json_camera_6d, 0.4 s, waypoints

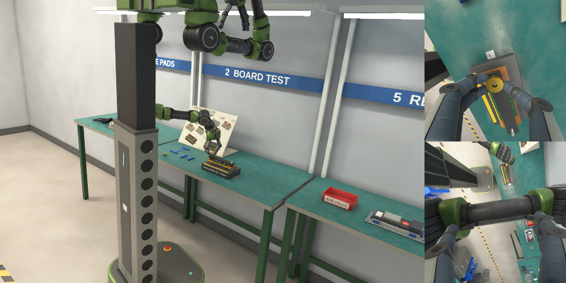R 97 -513 1387, -6 95 32, 79 -15 60, 126, tips 0 -75 146, 12 74 147, -12 74 147. L 0 68 1896, -7 95 32, 89 -9 45, 22, tips 0 20 145, 12 -20 147, -12 -17 146. Base. Camera 1572, 6 -95 -32
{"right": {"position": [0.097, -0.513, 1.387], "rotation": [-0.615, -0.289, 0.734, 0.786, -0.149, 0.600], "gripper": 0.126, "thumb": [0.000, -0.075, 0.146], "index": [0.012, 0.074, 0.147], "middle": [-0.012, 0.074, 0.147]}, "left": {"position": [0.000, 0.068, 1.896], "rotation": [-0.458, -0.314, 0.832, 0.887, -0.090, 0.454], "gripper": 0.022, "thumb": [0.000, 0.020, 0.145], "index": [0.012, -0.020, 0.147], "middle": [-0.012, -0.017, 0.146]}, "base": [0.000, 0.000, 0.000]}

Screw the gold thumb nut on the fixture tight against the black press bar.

{"right": {"position": [0.098, -0.513, 1.387], "rotation": [-0.615, -0.289, 0.734, 0.786, -0.149, 0.600], "gripper": 0.126, "thumb": [0.000, -0.075, 0.146], "index": [0.012, 0.074, 0.147], "middle": [-0.012, 0.074, 0.147]}, "left": {"position": [0.001, 0.067, 1.898], "rotation": [-0.963, -0.140, 0.230, 0.262, -0.290, 0.921], "gripper": 0.030, "thumb": [0.000, 0.024, 0.145], "index": [0.012, -0.024, 0.147], "middle": [-0.012, -0.022, 0.146]}, "base": [0.000, 0.000, 0.000]}
